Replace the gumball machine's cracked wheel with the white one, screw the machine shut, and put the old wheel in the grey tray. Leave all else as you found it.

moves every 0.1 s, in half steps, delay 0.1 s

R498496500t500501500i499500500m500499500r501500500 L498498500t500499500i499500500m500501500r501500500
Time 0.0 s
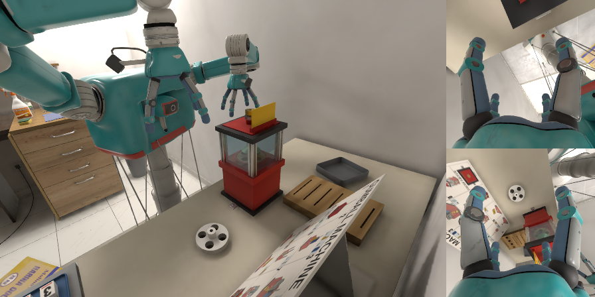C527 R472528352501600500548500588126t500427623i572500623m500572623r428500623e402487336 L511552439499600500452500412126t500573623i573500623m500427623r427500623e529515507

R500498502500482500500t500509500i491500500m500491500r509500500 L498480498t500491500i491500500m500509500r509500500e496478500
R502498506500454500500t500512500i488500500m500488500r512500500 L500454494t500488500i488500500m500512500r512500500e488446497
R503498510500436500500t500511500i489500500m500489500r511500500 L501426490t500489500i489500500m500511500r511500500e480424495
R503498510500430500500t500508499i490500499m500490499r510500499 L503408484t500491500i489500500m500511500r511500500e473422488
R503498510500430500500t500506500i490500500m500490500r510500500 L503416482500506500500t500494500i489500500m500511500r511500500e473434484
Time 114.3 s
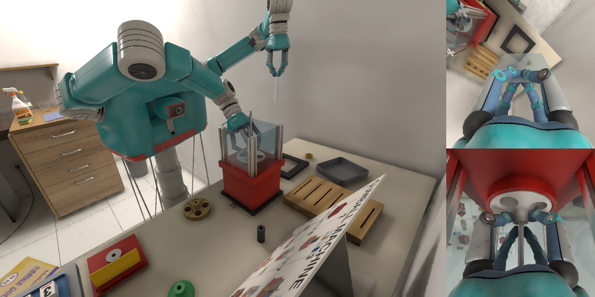C527 R518574394540578453590456503018t500478622i522500622m500510617r492500617e455498371 L546524445500600500442500582002t500508622i508500622m500493622r493500622e544493514

Ri485497493 Li472494476r526493479
R498498500t500506498i490498496 Li472494476r526493479
Rt500501499i498499499 Li472494476r526493479
Rt500499500i501500500m500501500r499500500 Li472494476r526493480
Rt500498500i502500500m500503500r497500500 Li472494476r526493480
Rt500497500i503500500m500504501r496500501 Li472494476r526493479
Rt500494500i505500500m500509502r491500502 Li472494476r526493479
Rt500492500i508500500m500513504r485500504 Li472494476r526493479
Rt500494501m500514505r484500505 Li472494476r526493479
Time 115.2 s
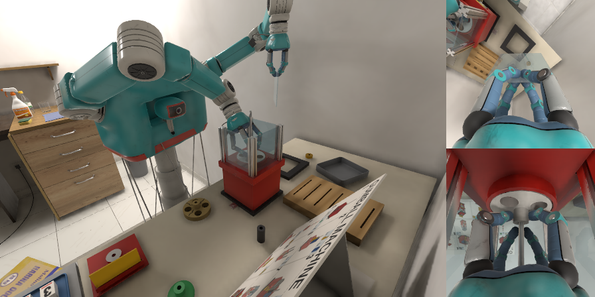C527 R517574394540579453590456503029t500473622i526500622m500515618r486500618e455498371 L546524445500600500442500582002t500508622i508500622m500493622r493500622e544493514

Rt500498501i503500501m500512504r487500504 Li472494476r526493479
Rt500499501r492500503 Li472494476r526493479
R498490500t500498501m500505501r495500501 Li472494476r526493479
R498464500 Li472494476r526493480
R500436500 Li472494476r526493480
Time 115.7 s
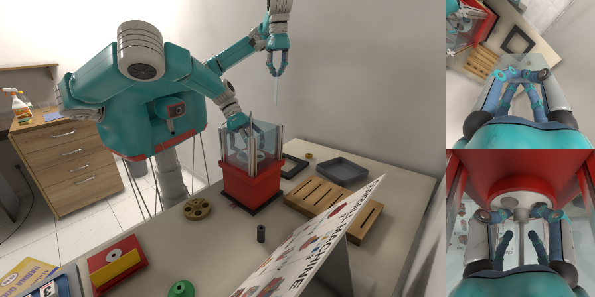C527 R517572394540579453590457504046t500469623i531500623m500529623r471500623e454497371 L547524445500600500442500582002t500508622i508500622m500493622r493500622e544493514

R500418502 Li472494476r526493480
R498410502t500501500 Li472494476r526493479
R498404500 Li472493476r526493480
R500404500 Li472493476r526493480
R500406502 Li472493476r526493480
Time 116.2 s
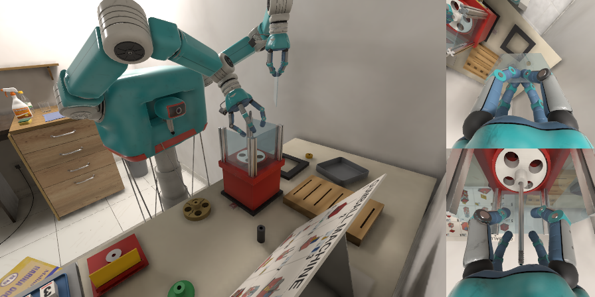C527 R517552394540578453590456504047t500469623i531500623m500530623r470500623e449487370 L546524445500600500442500582002t500508622i508500622m500493622r493500622e544493514

R496406496500502500500 Li472493476r526493480
R487406483500504500500 Li472493476r526493480
R475416461500506500500 Li472493476m500530474r526493480
R457450431500508500500 Li472493476r526493480
R442482404500510500500e434486432 Li472493476r526493480
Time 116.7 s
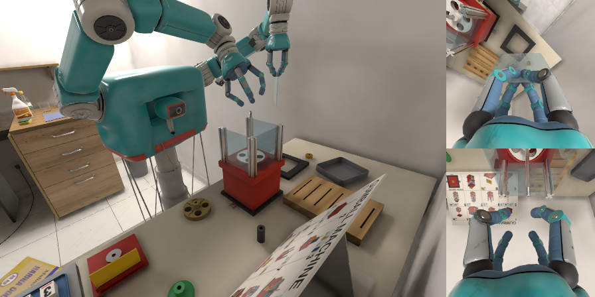C527 R514527388539579452590456501047t500470623i531500623m500530623r470500623e437477365 L546524445500600500442500582002t500508622i508500622m500493622r493500622e544493514

R433498392500510500500e423494427 Li472493476r526493480
R433498394500508500500 Li472493476r526493480
R435498396500508500500 Li472493476r526493480
R435500396500508500500 Li472493476r526493480
R435506396498508500500 Li472493476r526493480
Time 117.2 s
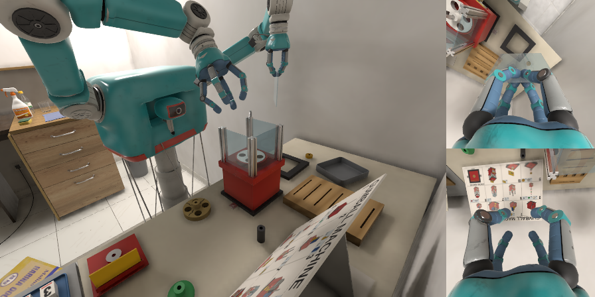C527 R497527360535579449590456493047t500470623i531500623m500530623r470500623e416478346 L546524445500600500442500582002t500508622i508500622m500493622r493500622e544493514

R435516398498510502500 Li472493476r526493480
R440536406500510502500e429526460 Li472493476r526493480
R447562417500510500500e442532464 Li472493476r526493480
R458584433500508500500e462540466 Li472493476r526493480
R466600446500508500500e480546469 Li472493476r526493480
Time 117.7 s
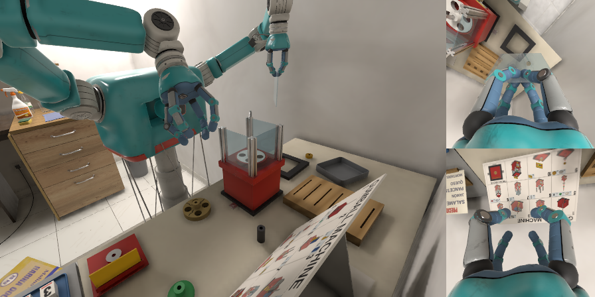C527 R481537334530579446589456486047t500470623i531500623m500530623r470500623e399486335 L546524445500600500442500582002t500508622i508500622m500493622r493500622e544493514

R471610458500508500500e490548473 Li472493476r526493480
R474612464500508500500e500550476 Li472493476r526493480
R476614463500508500500e505552478 Li472493476r526493480
R476614463500508500500 Li472493476r526493480
R476612463500508500500 Li472493476r525493480
